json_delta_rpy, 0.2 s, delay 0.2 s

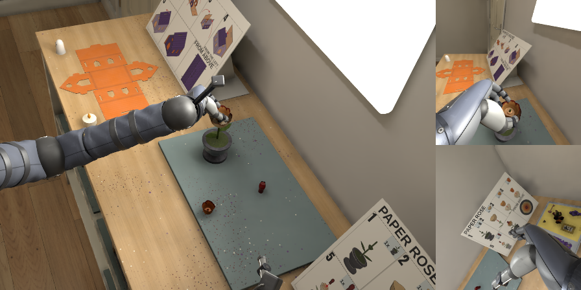R 537 -181 288, 71 56 -42, 39 -81 -44, 96, tips 15 -12 123, 21 106 124, 4 106 125, -13 107 122, -28 104 102. L 726 314 178, 69 -13 -71, -18 -98 0, 21, tips 15 -20 124, 15 -69 125, 6 -44 71, -10 -41 63, -22 -39 58. Base. Camera 176 -399 1034, 42 53 -74, 85 -52 10

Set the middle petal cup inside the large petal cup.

{"left": {"grip": 0.29, "thumb": {"thumb_x": -0.1, "thumb_y": 3.2, "thumb_z": 0.0}, "index": {"index_x": 0.0, "index_y": -3.7, "index_z": 0.1}}}
